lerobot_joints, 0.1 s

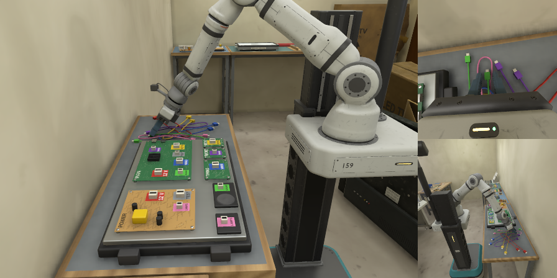R joints 118 48 101 103 14 -122, -204 -609 26, -5 -58 -81, -100 8 0, 24. Torso joints 551. Base. Camera 873 -449 468, -91 4 -41, 5 100 -1
{"j1.pos": 117.9, "j2.pos": 48.4, "j3.pos": 101.4, "j4.pos": 102.7, "j5.pos": 13.7, "j6.pos": -122.4, "grip.pos": 22, "t1.pos": 550.6, "forward.pos": 0.0, "left.pos": 0.0, "turn_left.pos": 0.0}

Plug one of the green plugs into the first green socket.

{"j1.pos": 117.1, "j2.pos": 49.2, "j3.pos": 99.9, "j4.pos": 92.5, "j5.pos": 11.2, "j6.pos": -111.2, "grip.pos": 22, "t1.pos": 550.5, "forward.pos": 0.0, "left.pos": 0.0, "turn_left.pos": 0.0}
